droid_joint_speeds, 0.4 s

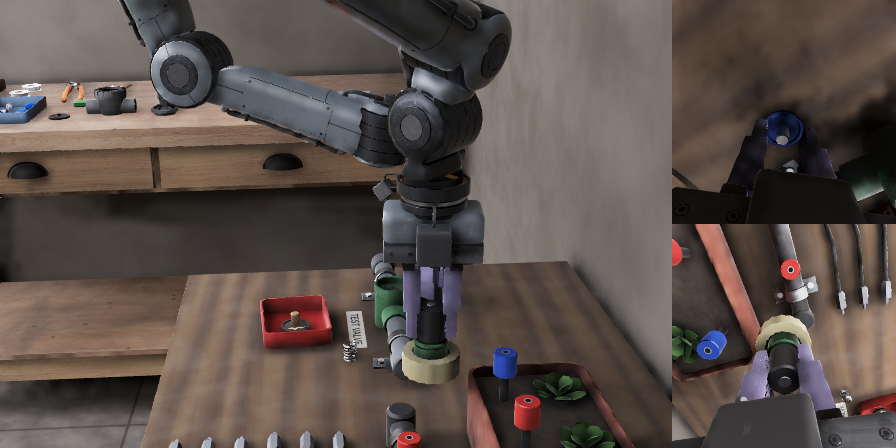R joints 71 44 -101 95 -66 -15 -125, 444 -254 149, 0 0 -100, -99 11 0, 27. L joints 17 -6 -16 62 4 -80 -33, 505 107 26, 0 0 -100, -72 -70 0, 32. Torso joints 649. Base. Camera 323 -1072 555, 3 94 -34, 100 -4 -2

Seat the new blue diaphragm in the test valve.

[0.00, 0.00, 0.00, 0.00, 0.00, 0.00, 0.00, 0.82, 0.00, 0.00, 0.00, 0.00, 0.00, 0.00, 0.00, 0.93, 0.000, 0.000, 0.000, 0.000]
